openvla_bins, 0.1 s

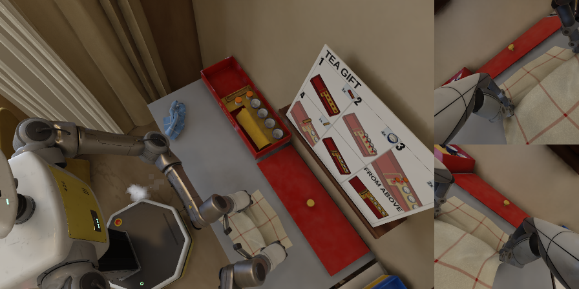R 199 405 1032, 6 39 92, 87 -47 14, 0, tips 17 43 135, 23 53 135, 6 54 135, -12 52 132. L 102 262 1129, 5 40 92, -88 46 -16, 0, tips 18 -45 135, 25 -53 135, 6 -50 135, -11 -51 131. Base. Camera 1169, -6 -39 -92

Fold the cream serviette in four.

128 128 128 128 128 128 0 128 128 129 128 128 128 128 128 128 128 128 128 128 127 125 128 128 128 0 128 128 128 128 128 128 128 128 128 128 128 128 128 128 128
